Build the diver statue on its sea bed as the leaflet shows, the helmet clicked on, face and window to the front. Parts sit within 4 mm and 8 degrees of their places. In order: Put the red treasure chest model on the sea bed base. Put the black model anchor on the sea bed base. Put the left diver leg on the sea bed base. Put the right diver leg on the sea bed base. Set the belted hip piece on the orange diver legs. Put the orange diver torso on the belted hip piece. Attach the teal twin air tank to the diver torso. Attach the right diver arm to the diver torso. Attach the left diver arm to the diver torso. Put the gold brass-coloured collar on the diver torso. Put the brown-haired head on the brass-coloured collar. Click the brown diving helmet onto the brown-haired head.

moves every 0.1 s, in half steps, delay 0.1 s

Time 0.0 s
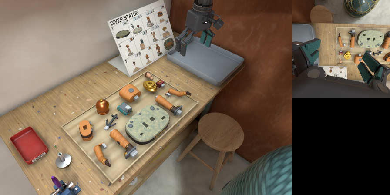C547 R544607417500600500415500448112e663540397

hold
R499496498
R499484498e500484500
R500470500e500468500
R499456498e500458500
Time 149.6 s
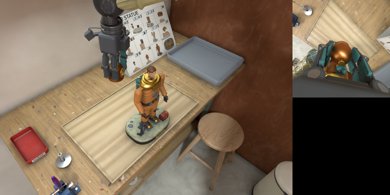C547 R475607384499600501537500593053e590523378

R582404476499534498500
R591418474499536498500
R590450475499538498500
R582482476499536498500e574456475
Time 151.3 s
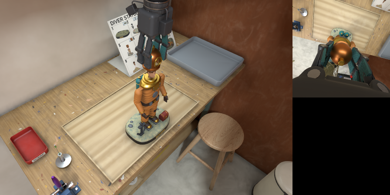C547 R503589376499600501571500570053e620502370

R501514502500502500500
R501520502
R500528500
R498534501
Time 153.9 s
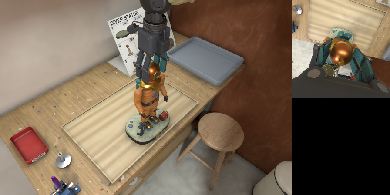C547 R503603376499600501572500570066e618506374

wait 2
R500490500
R502480499500500500503
R506464495
R512456489500500500511
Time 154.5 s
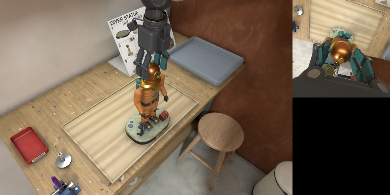C547 R504600376499600501572500570069e618506373

R526452475
R540456460500500500515
R553460448
R561462442499500498517e564492500
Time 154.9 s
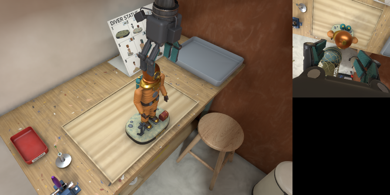C547 R510590370499600501572500570094e625501370

R561464442e563502511
R556468449499500498508e559516525
R542476460e542514521
R527484474e525506507
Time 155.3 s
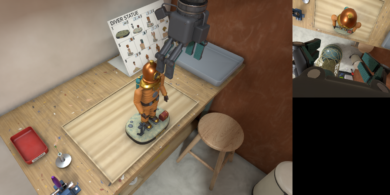C547 R523583358499600501572500570112e639501371

R512492487
R503498495
hold
hold
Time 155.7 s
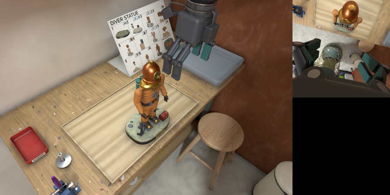C547 R525581356499600501572500570112e643502372

hold
hold
hold
hold
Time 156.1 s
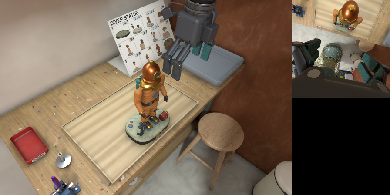C547 R525581356499600500572500570112e643502372

hold
hold
hold
